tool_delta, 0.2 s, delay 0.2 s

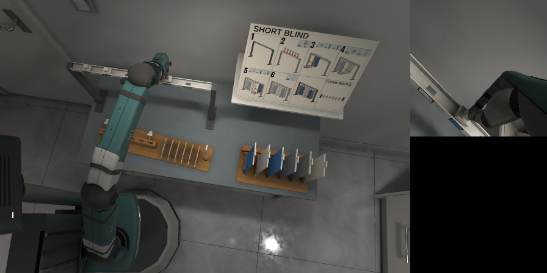R -131 920 493, 16 99 0, 17 -3 98, 0, tips 15 42 124, 16 52 126, 6 44 71. Base. Camera 1316, 1 96 27, 100 -1 0

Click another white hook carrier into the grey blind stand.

R504500525501500500501t502510497i502490496m500500496 B500500500
